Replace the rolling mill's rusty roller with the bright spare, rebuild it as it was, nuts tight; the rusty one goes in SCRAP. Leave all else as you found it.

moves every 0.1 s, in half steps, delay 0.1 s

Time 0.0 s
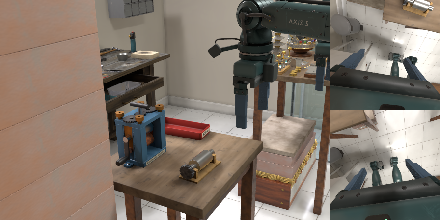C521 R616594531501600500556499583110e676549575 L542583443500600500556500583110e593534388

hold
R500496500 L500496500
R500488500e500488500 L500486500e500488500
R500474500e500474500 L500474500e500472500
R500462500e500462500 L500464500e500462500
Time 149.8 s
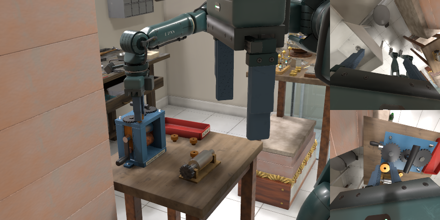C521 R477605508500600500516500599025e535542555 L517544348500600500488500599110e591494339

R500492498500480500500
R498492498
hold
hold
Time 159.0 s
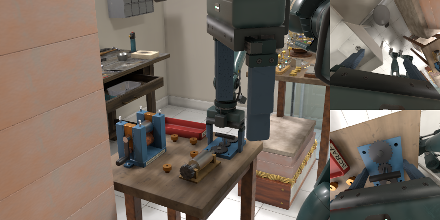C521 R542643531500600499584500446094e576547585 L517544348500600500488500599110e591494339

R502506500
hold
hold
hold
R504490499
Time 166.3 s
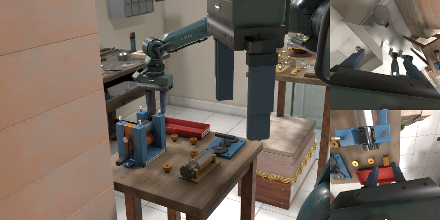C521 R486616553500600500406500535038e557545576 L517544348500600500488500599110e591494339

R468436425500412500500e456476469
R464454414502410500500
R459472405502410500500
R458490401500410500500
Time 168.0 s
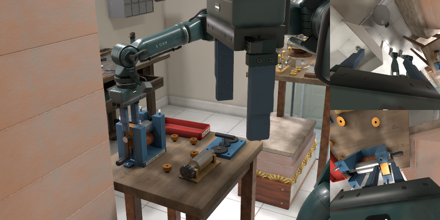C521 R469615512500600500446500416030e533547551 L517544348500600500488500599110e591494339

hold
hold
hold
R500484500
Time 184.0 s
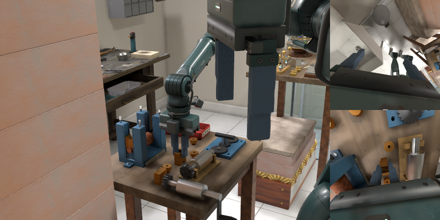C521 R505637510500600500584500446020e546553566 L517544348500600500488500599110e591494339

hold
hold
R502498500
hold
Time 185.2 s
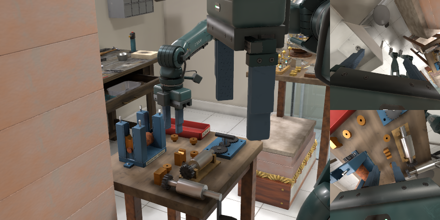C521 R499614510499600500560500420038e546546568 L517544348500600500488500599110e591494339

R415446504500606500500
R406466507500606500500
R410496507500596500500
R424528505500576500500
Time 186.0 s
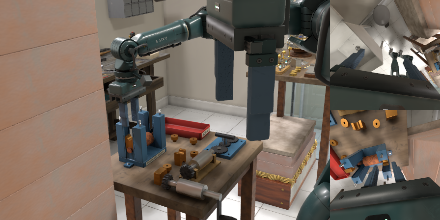C521 R469613512501600500446500416038e533547551 L517544347500600500488500599110e591494339

R502550500
hold
R500504500
hold
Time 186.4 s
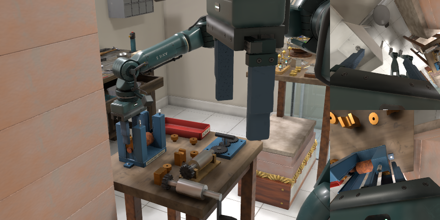C521 R469625512500600500446500416038e532552549 L517544348500600500488500599110e591494339

hold
hold
R500500500500500500462
hold
hold
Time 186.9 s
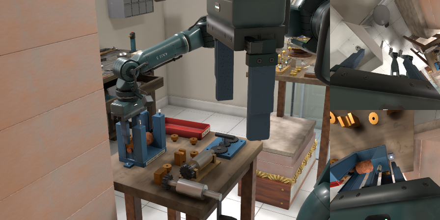C521 R469625512500600500446500416032e532552549 L517544348500600500488500599110e591494339

hold
hold
hold
R500486500
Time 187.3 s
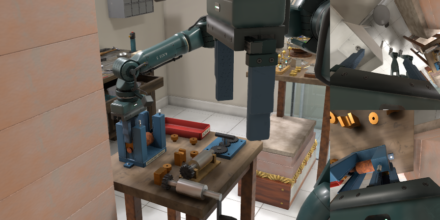C521 R469625512500600500446500416020e532552549 L517544348500600500488500599110e591494339

R500460500
R500440500
R500432500
R500426500
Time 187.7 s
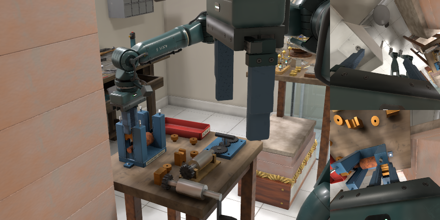C521 R469616513500600500447500415020e533549551 L517544348500600500488500599110e591494339

R502422500
R516420504e509460520
R538422514
R563440523
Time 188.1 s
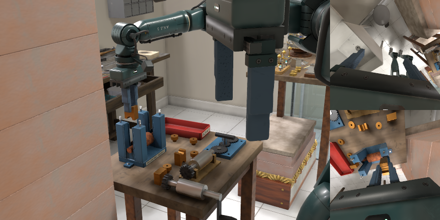C521 R471599513500600500446500416020e534541553 L517544347500600500488500599110e591494339

R580468532
R590498535
R592518535
R584538532
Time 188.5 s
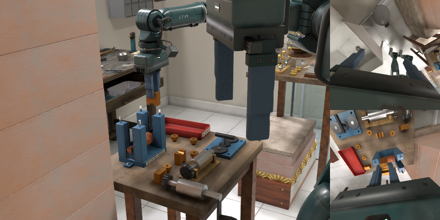C521 R489593520499600500446500416020e545538567 L517544348500600500488500599110e591494339

R573560529
R561576523
R550584519
R540592516e521516511
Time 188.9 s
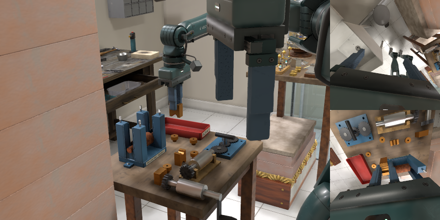C521 R504607526500600500446500416020e558542577 L517544348500600500488500599110e591494339

R531594512
R521592507
R512588504
R504572503
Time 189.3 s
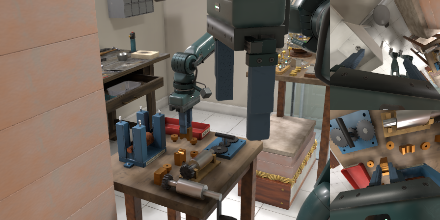C521 R510626528500600500446500416020e561547579 L517544348500600500488500599110e591494339

R502548502
R500524500
hold
R500506500
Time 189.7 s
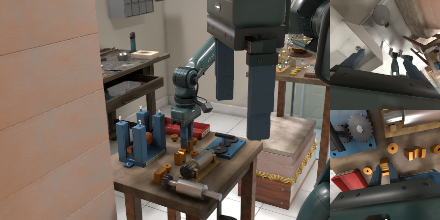C521 R511637529500600500446500416020e559550577 L517544347500600500488500599110e591494339

hold
hold
R500506500500500500534
hold
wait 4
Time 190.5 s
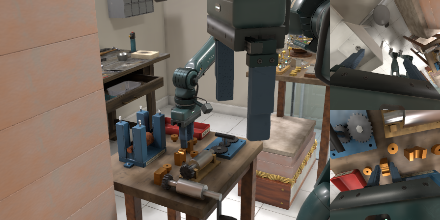C521 R511638528500600500447500415032e559551577 L517544348500600500488500599110e591494339

hold
hold
R500500500
hold
R500486500
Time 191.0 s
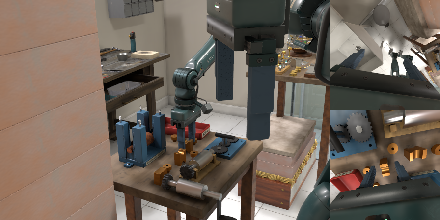C521 R511638528500600500447500415054e559551577 L517544348500600500488500599110e591494339

R500460500
R496434499
R494420497
R486410496500482500500
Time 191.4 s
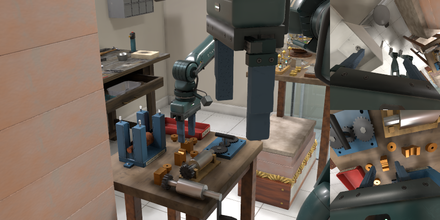C521 R511630528500600500447500415054e561548578 L517544348500600500488500599110e591494339

R477406495500450500500e494470499
R467410493500424498500
R455412492500410500500
R443420490500404500500
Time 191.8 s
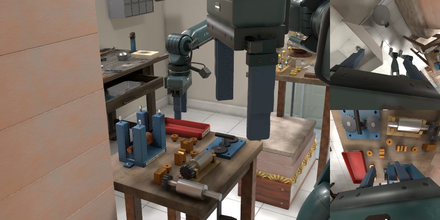C521 R506610528500600500478500403054e560542579 L517544348500600500488500599110e591494339

R431436488502404500500
R417458486502402500500
R409484483500402500500e437488445
R417520484500416500500
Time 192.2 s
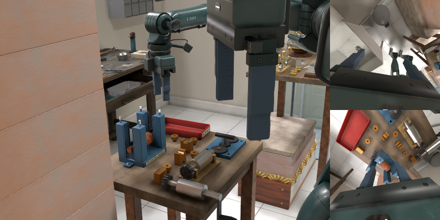C521 R490595525500600500550500413054e550539571 L517544348500600500488500599110e591494339

R435558491500440502500
R460586494500466502500
R480598499
R494604501
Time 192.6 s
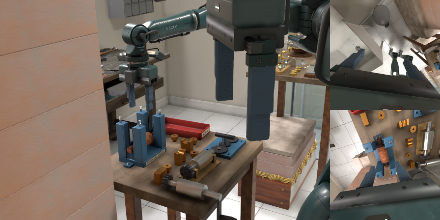C521 R476605522500600500584499445054e540542561 L517544348500600500488500599110e591494339

R500602502
R500588500
R500568500
R502544500
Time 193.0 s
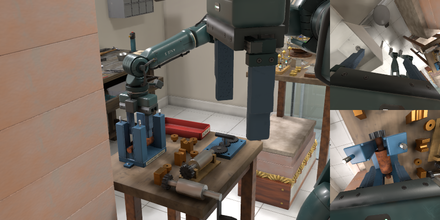C521 R475627522500600500584500446054e538551558 L517544348500600500488500599110e591494339

R502520500
R500504500500498500500
hold
R500498500
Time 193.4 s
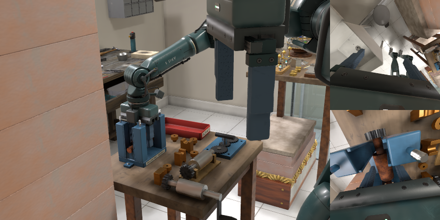C521 R475633522500600500584500446054e538554557 L517544348500600500488500599110e591494339

hold
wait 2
R500500500500500500460
R500500500500500500460
R500500500500500500460
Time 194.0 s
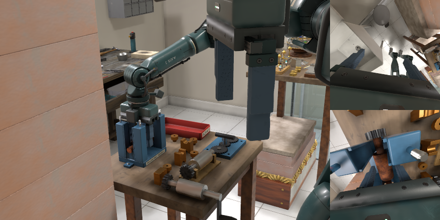C521 R475633522500600500585500447049e538554557 L517544348500600500488500599110e591494339

R500500500500500500460
R500500500500500500490
R500500500500500500490
R500484500500500500490
R500456500
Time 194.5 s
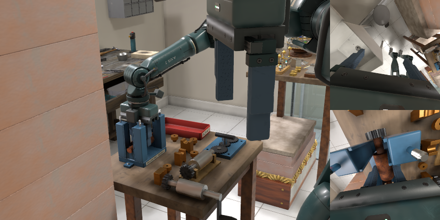C521 R475632522500600500584500446040e538554557 L517544348500600500488500599110e591494339

R498428498
R498410498
R500410498
R500410500
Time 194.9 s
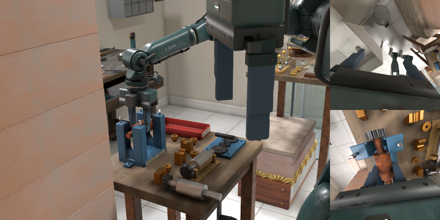C521 R475618522500600500585500447040e539549560 L517544348500600500488500599110e591494339

R503406505e505456511
R507398511
R522410531500514500500
R540444560500538500500
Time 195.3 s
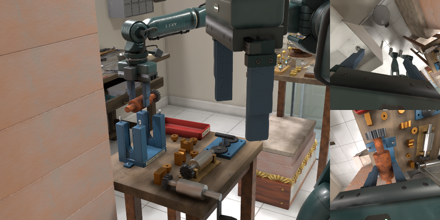C521 R476598524500600500584500445040e541540562 L517544348500600500488500599110e591494340

R555480583500558500500
R558506587500566498500
R557524585500570498500
R553538580502572498500
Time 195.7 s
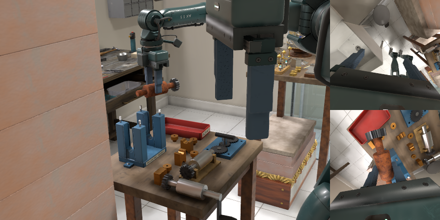C521 R488596542500600499551499414040e554539575 L517544348500600500488500599110e591494340

R550552574502570498500
R543566567500570498500
R540574560500572498500
R538578558502572500500
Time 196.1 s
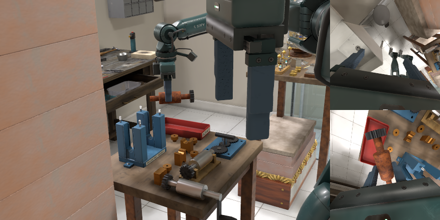C521 R498610558500600499499499400040e567542582 L517544348500600500488500599110e591494340

R535570551502566500500
R530558543500556498500
R520536527500538498500
R510512512
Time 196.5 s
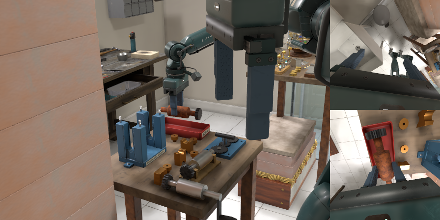C521 R505626568500600500454500411040e574545585 L517544348500600500488500599110e591494340

R502496500500502500500
R498492498
hold
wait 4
R500492498
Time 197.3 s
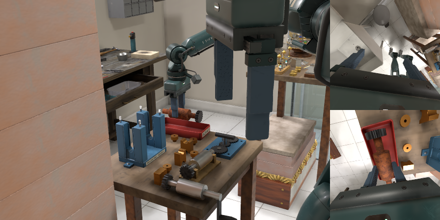C521 R506627569500600500451500413040e574545585 L517544348500600500488500599110e591494340

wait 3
R502512498e490500497
R502532498e486500496
R502542498
R502536498
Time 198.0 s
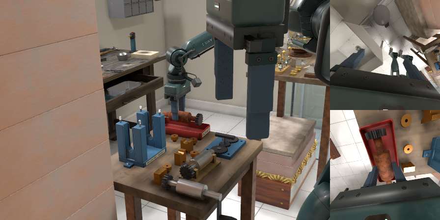C521 R506632569500600500451500413040e573545584 L517544348500600500488500599110e591494339

R503526496
R502516498
hold
R502498498
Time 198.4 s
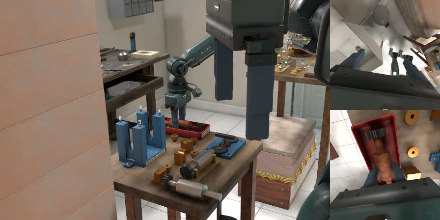C521 R506639569500600500451500413040e570547583 L517544348500600500488500599110e591494340

hold
hold
R502504500498500500511
hold
R502502500
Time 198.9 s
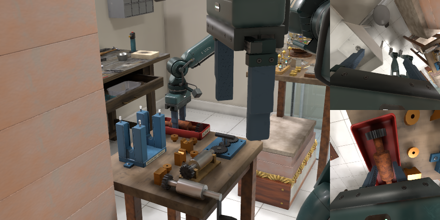C521 R506639568500600500451500413048e570547583 L517544348500600500488500599110e591494340

hold
R500484500
R500456500
R503436490500496500500
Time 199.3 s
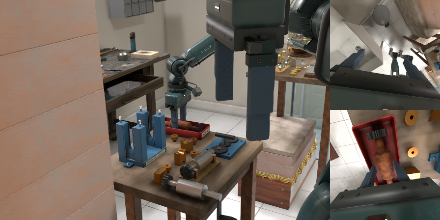C521 R506637568500600500451500413051e571547583 L517544348500600500488500599110e591494339

R506432473500490500500
R510450447500474498500
R512478417500454498500
R515496397500440500500
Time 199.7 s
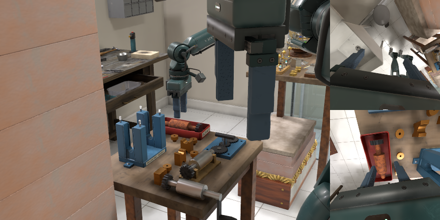C521 R508624560500600500465500406051e574544585 L517544348500600500488500599110e591494340

R517502393500436500500
R520502392500436500500
R520502392500436500500e453506477
R518502391500438500500e445502472
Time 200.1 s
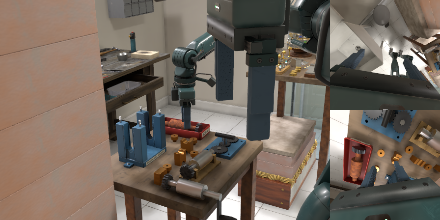C521 R512624536500600500513500401051e568546582 L517544348500600500488500599110e591494340

R516502389500436500500
R518502389500436500500
R520502390498436498500
R516502399498442498500
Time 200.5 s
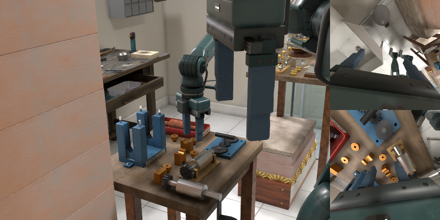C521 R516625511500600500559500419051e554547575 L517544348500600500488500599110e591494339

R514502415500450500500
R510500443500466500500e463502462
R503500476500486500500e484498484
Re496494497
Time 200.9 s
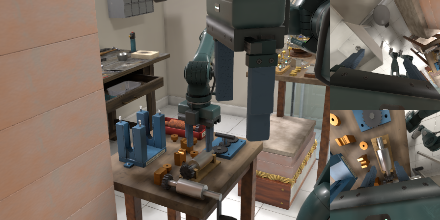C521 R518625495500600501582500442051e543549564 L517544347500600500488500599110e591494339

hold
R500500500
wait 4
R500502502
hold
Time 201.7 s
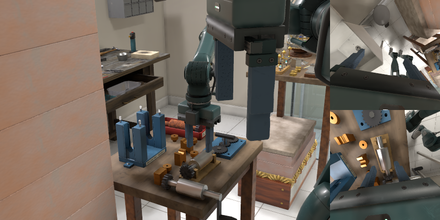C521 R518625495500600500582500442051e542549563 L517544348500600500488500599110e591494339

hold
hold
R502524502500500500504
R501548504
R501554504
